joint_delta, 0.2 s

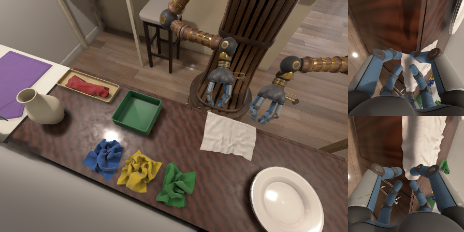R joints 82 36 -139 132 -17 -76 106, 515 -56 12, 73 14 -67, 58 -64 50, 36, tips 0 -28 179, 28 0 179, 0 28 179, -28 0 178. L joints 84 53 -139 134 -11 -68 -61, 523 170 5, 72 -11 -68, 55 69 47, 36, tips 0 28 179, 28 0 179, 0 -28 179, -27 0 179. Torso joints 354. Base. Camera 1036 -112 745, -44 -15 -88, -35 93 2

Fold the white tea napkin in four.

R489503513504514491477499t500500500i501500500m500500500r500500500 L499501503502503499499501t500500500i500500500m500500500r500500500 B500500500
